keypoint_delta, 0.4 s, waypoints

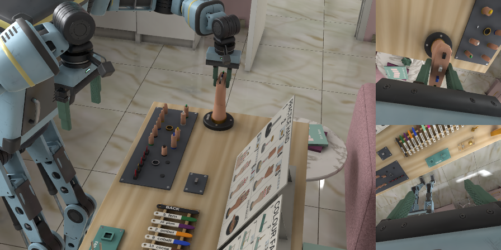R -212 670 1036, 0 100 0, -39 0 -92, 110. L 146 944 1658, 0 100 0, -98 0 21, 31. Base. Camera 1100, 2 56 83, 100 -3 0

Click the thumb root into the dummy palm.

R500500500 L500497499488501505517501499 B500500500
